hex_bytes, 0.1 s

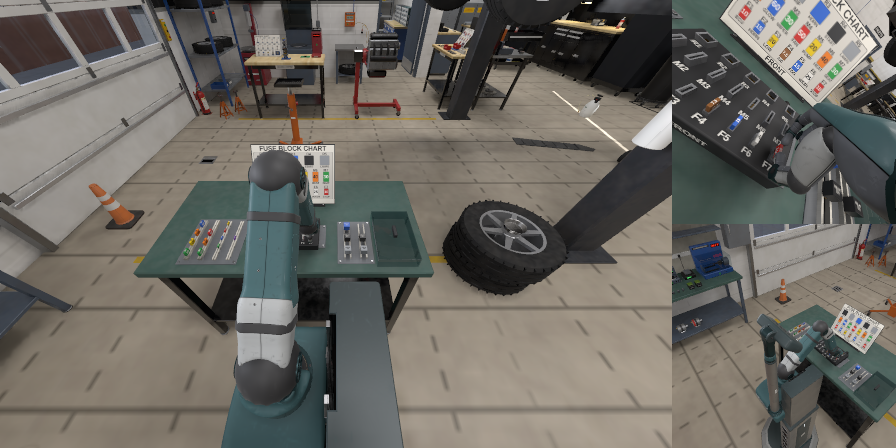R -108 758 638, 0 100 1, 5 -1 100, 6, tips 18 31 107, 19 60 108, 7 45 63. Base. Head -90 47. Camera 817, 0 73 69, 100 0 0

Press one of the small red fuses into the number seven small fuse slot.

7F380B806800800800FFF8038217F38027E17F2800800800800800800800800
